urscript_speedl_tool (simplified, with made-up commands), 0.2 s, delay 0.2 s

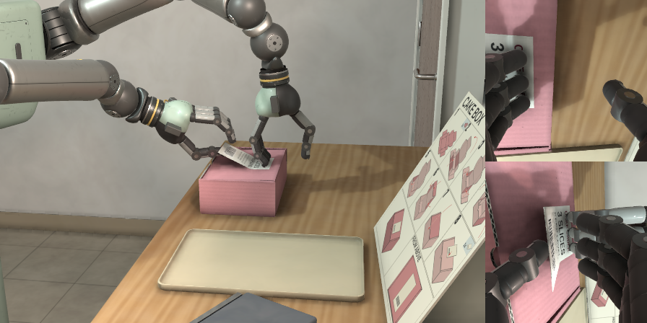R -46 388 1371, 89 44 15, 45 -89 -8, 23, tips 0 -24 145, 23 18 147, 0 17 147, -23 17 147. L 81 412 1349, 13 99 -2, 98 -14 -15, 65, tips 0 42 145, 23 -41 147, 0 -41 147, -23 -41 147. Base. Camera 508, 0 30 95, 100 2 0

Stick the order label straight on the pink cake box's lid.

right: speedl(in_tool([0.020, -0.040, -0.121, 0.00, 0.00, 0.00]), a=5)
right: rq_move(189)
right: set_thumb([0.000, -0.009, 0.002])
right: set_index([0.000, 0.011, 0.000])
right: set_middle([0.000, 0.011, 0.000])
right: set_ring([0.000, 0.011, 0.000])
left: speedl(in_tool([0.000, 0.000, 0.000, 0.00, 0.00, 0.00]), a=5)
left: rq_move(116)
left: set_thumb([0.000, 0.000, 0.000])
left: set_index([0.000, 0.000, 0.000])
left: set_middle([0.000, 0.000, 0.000])
left: set_ring([0.000, 0.000, 0.000])
set_base([0.000, 0.000, 0.00])
